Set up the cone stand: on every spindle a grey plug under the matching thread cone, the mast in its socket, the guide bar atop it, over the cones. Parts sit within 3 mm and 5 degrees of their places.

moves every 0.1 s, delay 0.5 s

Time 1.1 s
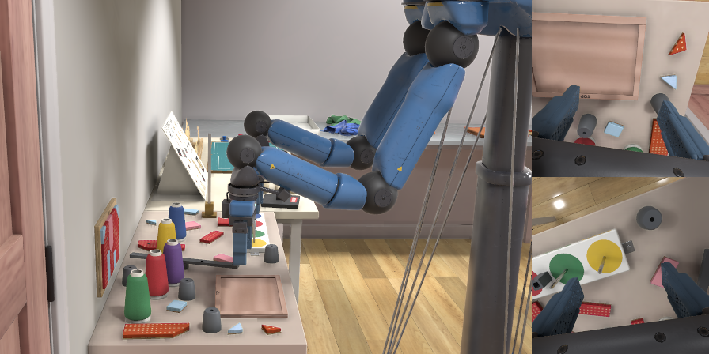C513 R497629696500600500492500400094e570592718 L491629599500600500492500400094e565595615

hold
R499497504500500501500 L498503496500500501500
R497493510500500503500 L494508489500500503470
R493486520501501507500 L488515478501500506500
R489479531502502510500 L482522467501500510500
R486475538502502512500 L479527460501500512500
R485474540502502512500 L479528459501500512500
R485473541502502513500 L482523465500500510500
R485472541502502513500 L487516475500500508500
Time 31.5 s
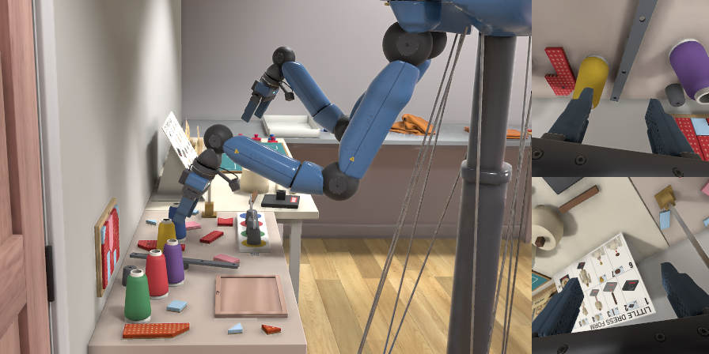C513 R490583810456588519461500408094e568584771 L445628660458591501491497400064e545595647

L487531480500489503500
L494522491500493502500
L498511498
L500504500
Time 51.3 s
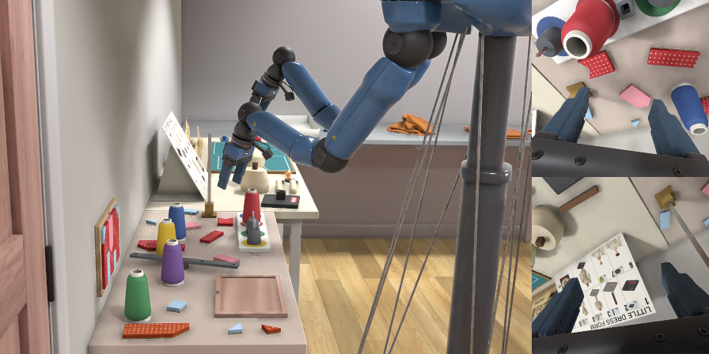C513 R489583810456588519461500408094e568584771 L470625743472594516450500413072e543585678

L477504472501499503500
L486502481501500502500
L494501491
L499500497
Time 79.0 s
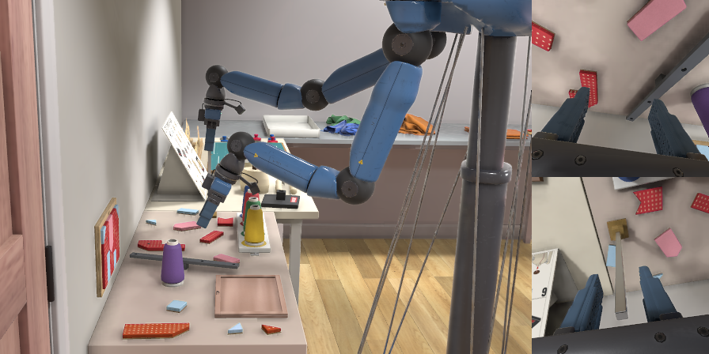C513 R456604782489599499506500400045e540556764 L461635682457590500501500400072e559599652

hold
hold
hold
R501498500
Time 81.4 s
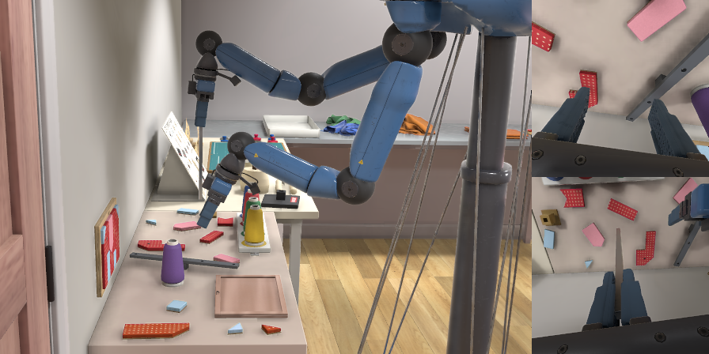C513 R454576721489599498521500402010e534548733 L461635682457590500501500400072e559599652

hold
hold
hold
hold
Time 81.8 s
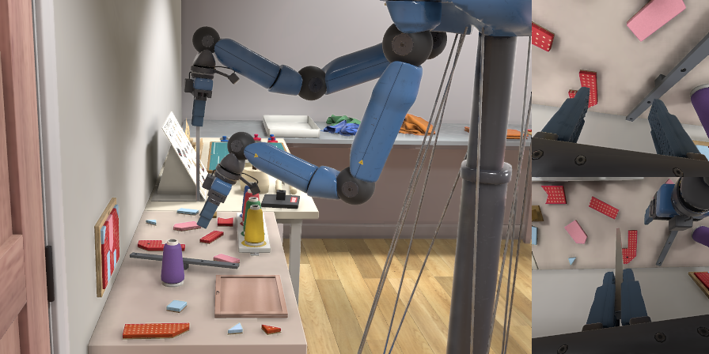C513 R454574710490599498524500403010e534544727 L461635682457590500501500400072e559599652

B499501498
B494506494
B488513488
B482520482
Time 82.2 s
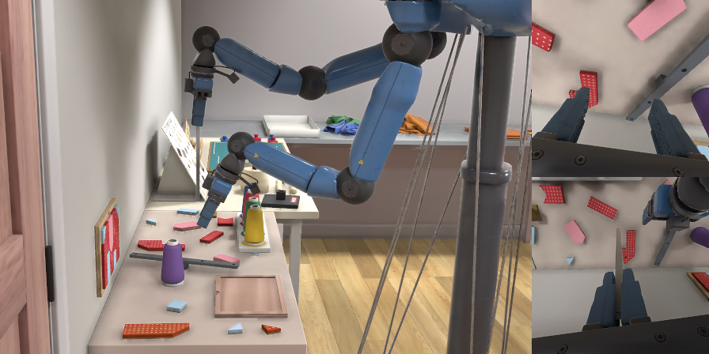C513 R454574710490599497524500403010e534544727 L461635682457590500501500400072e559599652

B477526477
B472530473
B469533470
B468535468
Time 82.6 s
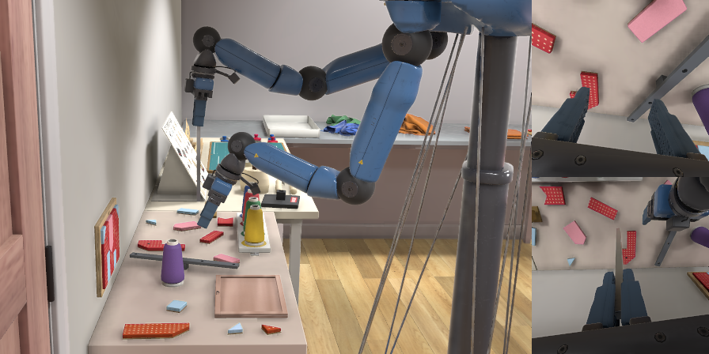C513 R456574711490599497522499402010e536544725 L462635683457590500499500400072e559599650

B469536468
B470535469
B471532471
R499500500 B474528474
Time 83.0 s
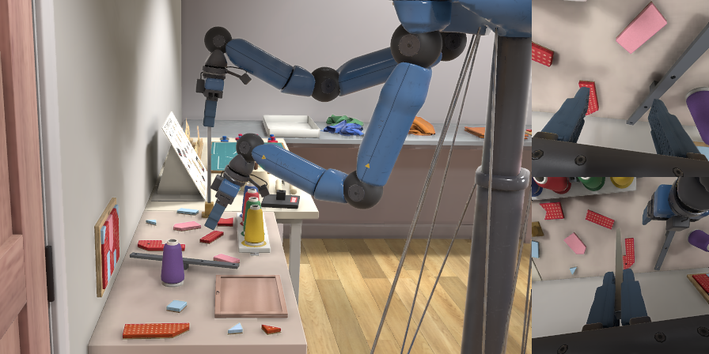C513 R464574708489599498515500401010e543544719 L468635679457590504492500400072e562599643

B478524478
B484518483
B490511489
B496504495
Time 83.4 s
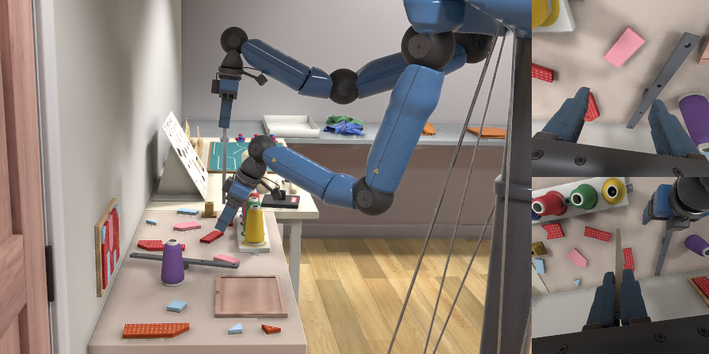C513 R475574702489599499505500400010e557544704 L477635674457590508482500402072e567599626

hold
hold
hold
hold
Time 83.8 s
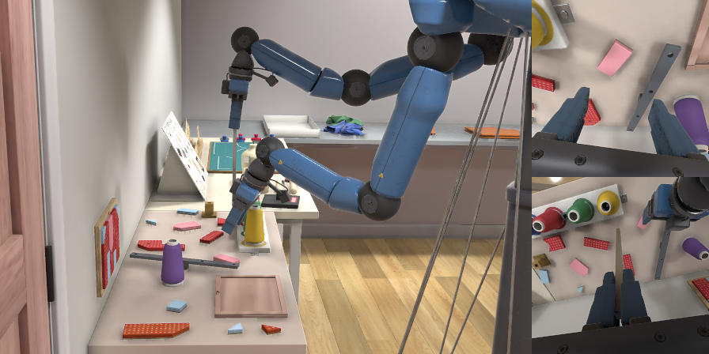C513 R481573699489599500499500400010e562544697 L481635671458590511476501403072e568599618

hold
hold
hold
hold
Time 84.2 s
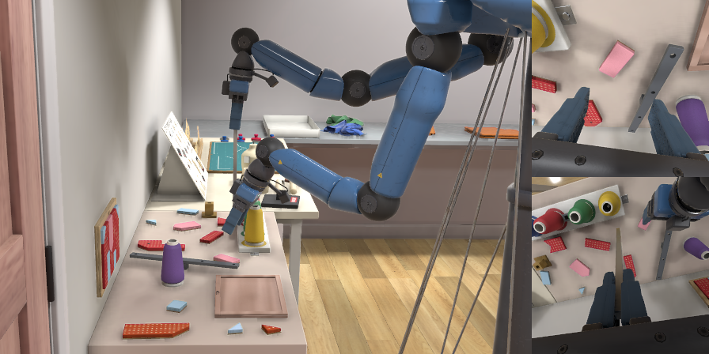C513 R481574701489599500499500400010e562544697 L481635672458590511476500403072e568599618

hold
R501492504
R501488508
R501502520
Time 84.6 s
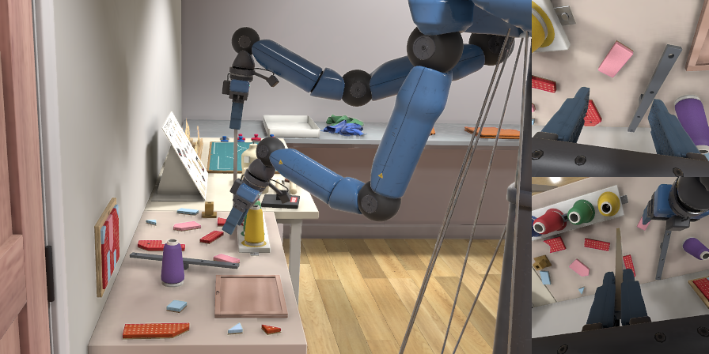C513 R481574700489599500499500400010e562544697 L481635671458590511476500403072e568599618

R502522533
R502535539500499503500
R502537539501499506500
R504536539502498507500
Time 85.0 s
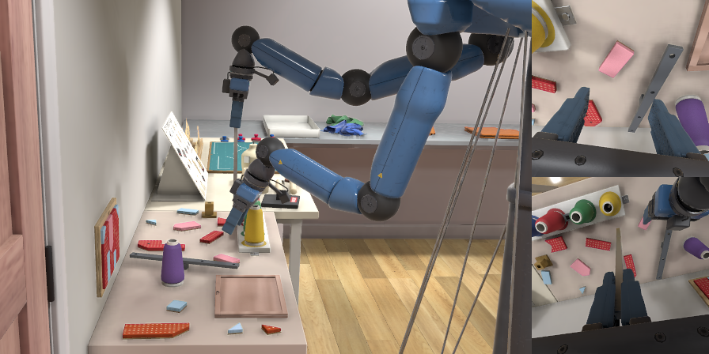C513 R481571702489599500499500400010e562542698 L481635671458590511476500403072e568599618

R508528540502497506500
R517514541501496501500
R523500539499496495500
R524495527499498493500
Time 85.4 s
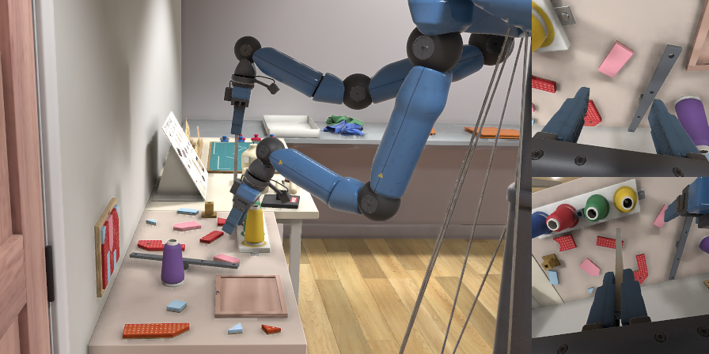C513 R481584717485599500500500400010e566550705 L481635672458590511476500403072e568599618

R520495514499499494500
R512498504500499496500
R504498500
hold
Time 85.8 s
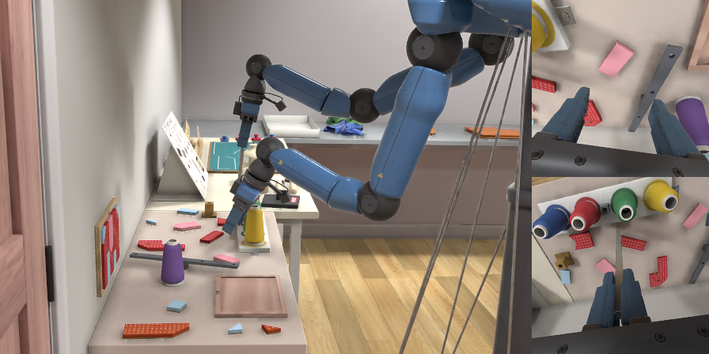C513 R488591735483599500506501400010e571557715 L481635671458590511476500403072e568599618

hold
R500503498
R500508497
R501510497500501500500
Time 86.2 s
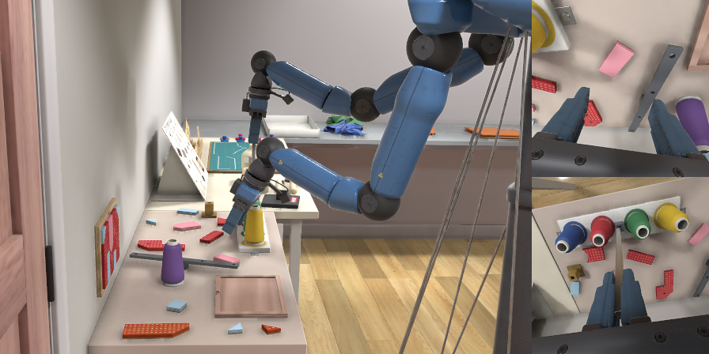C513 R493590739489599499507500400010e572557717 L481635672458590511476500403072e568599618

R501510499
R500514500
R500518500
R501523500
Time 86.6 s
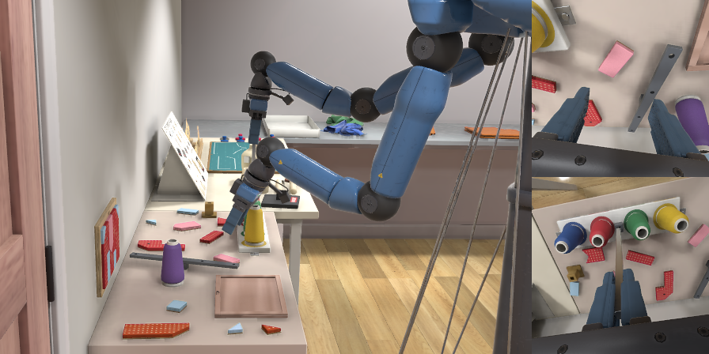C513 R493591738489599499507500400010e572557716 L481635671458590511476500403072e568599618

R500526500
R500524500
R500519500
R501515500
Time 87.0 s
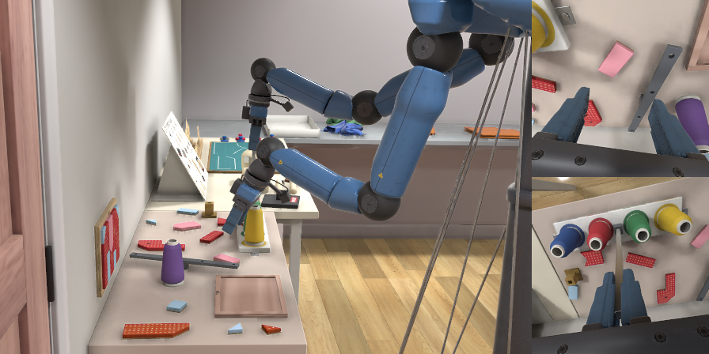C513 R493597738489599500506500400010e573559716 L481635671458590511476500403072e568599618

R501514500
R501508501
R500503501
R500502501
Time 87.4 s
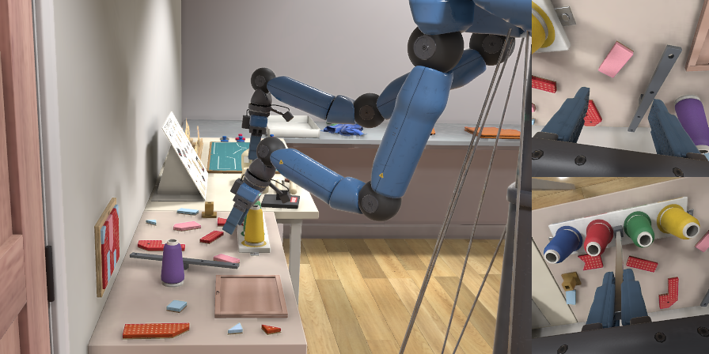C513 R493603738489599500506500400010e574561715 L481635671458590511476500403072e568599618

hold
hold
hold
R501502500500500500535
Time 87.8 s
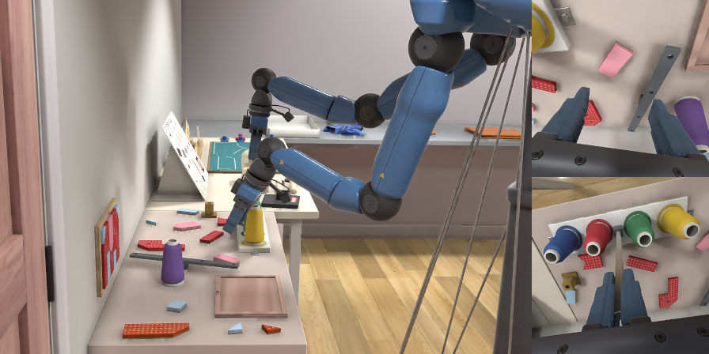C513 R493603738488599500506500400010e574561715 L481635671458590511476500403072e568599618

hold
hold
hold
hold
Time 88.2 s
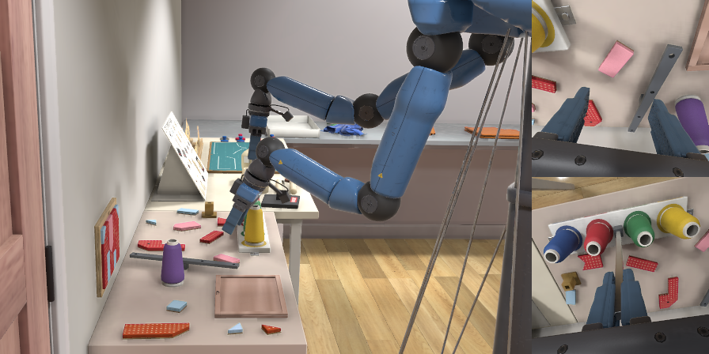C513 R493603738489599499506500400010e574561715 L481635671458590511476500403072e568599618

hold
hold
hold
R501497499 L499500499
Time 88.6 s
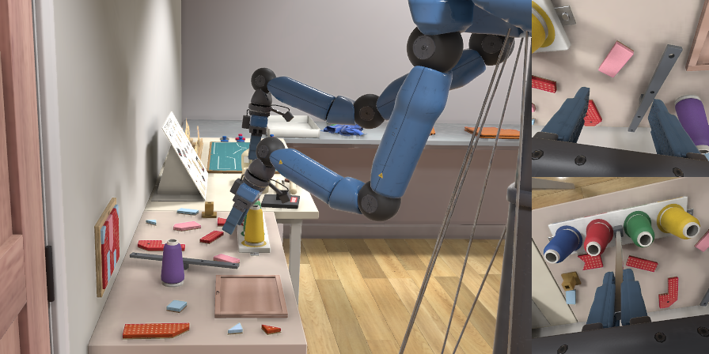C513 R493603738489599499506500400022e574562715 L481635671458590511476500403072e568599618

R500490499 L492503497500500498500
R500480500 L483507494499500497470
R501465503500501502500 L470512490498499494500
R504457508500503505500 L460516486498499492500
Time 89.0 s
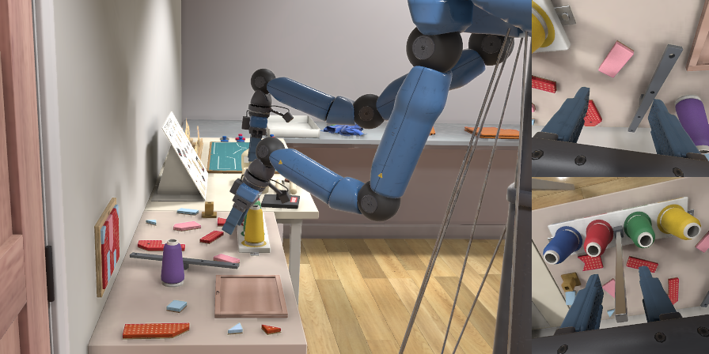C513 R493603738489599499506500400045e574562715 L481635671458590511476500403072e568599618

R512465522501505507500 L455517485498499491500
R522482535501506509500 L457516485498499492500
R531499537500506510500 L467512489498499494500
R538511532500506510500 L479507493499500496500
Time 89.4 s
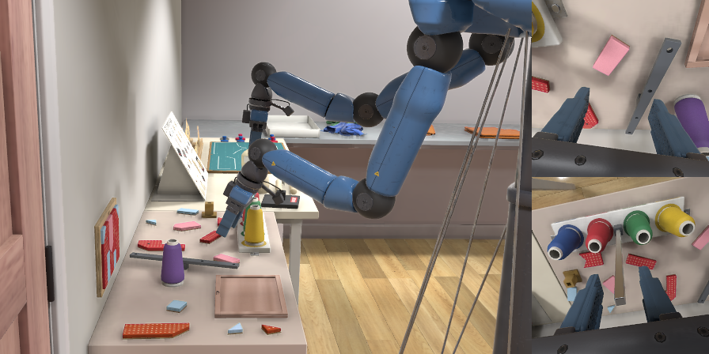C513 R493597738488599499506500400045e574560716 L476638669461592510476500403072e565598619

R543516514501506510500 L490503497
R546517495501507510500 L498500498
R545516481501507510500
R541514475501506509500
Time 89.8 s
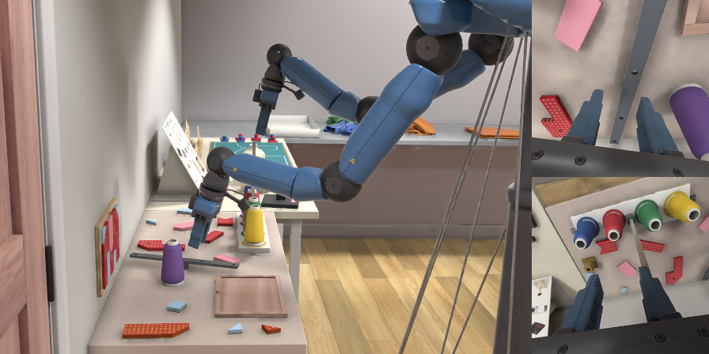C513 R501585751474597502497501400045e581567722 L456646662475597506478500402042e543588624

R530510478500504507500
R518507484500503505500
R508504492
hold
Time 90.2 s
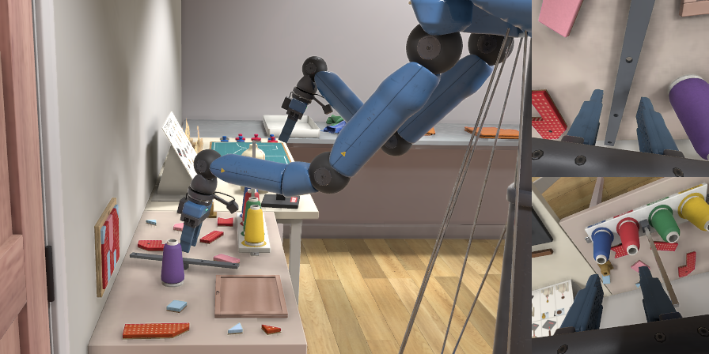C513 R518591753461592505488501401045e595581721 L453646661476597506478501403042e540586625

hold
hold
hold
hold
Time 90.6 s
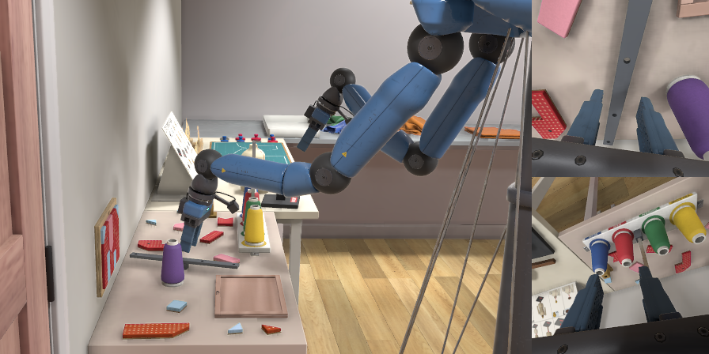C513 R530595745453588509482500402045e613594711 L453646661476597506478501402042e540586624

hold
L500500499
hold
hold
hold
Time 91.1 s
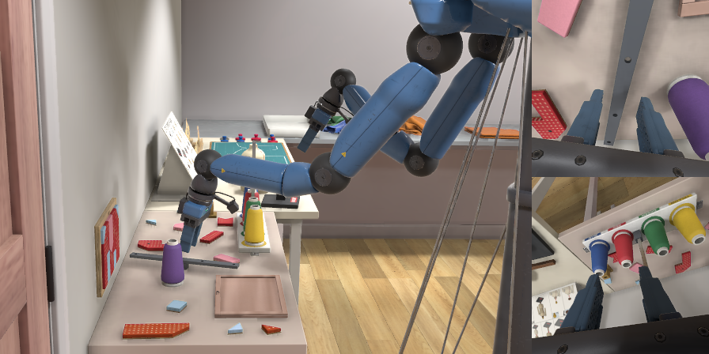C513 R530595745453588509482500402045e612594711 L453646661476597506478501403042e540586625

L499505501
R501500500 L497512501
L495520502
L493526502500499500500
L494522501
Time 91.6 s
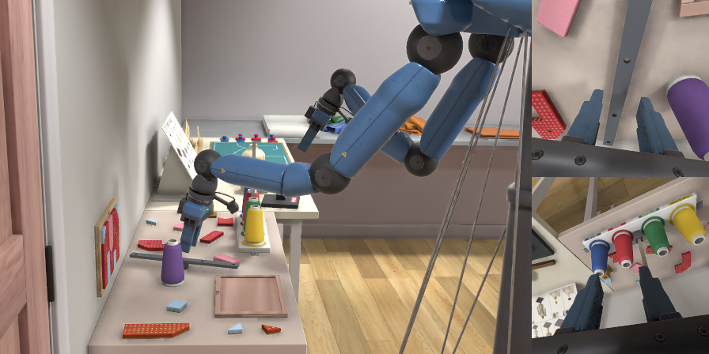C513 R530595745453588509482500402045e612594711 L453647661476597506478501402042e540586624

L496515501
L498507500
hold
L501499500
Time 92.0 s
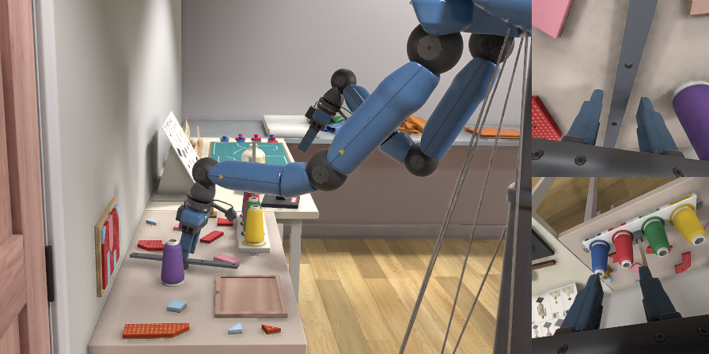C513 R530595745453588509482500402045e613594711 L451655662476597506478500402042e537583626

L501499500500500500460
L500500500499500500460
L500500500500500500460
hold
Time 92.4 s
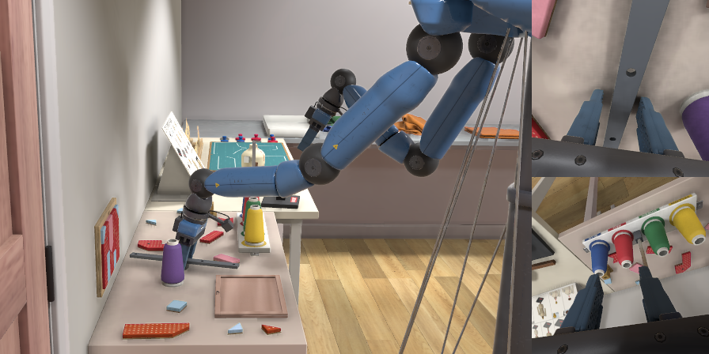C513 R530595745453588509482500402045e613594711 L450659662476597506479501402042e534581627

L500500500500500500469
hold
L501498500
L501491500500501500500
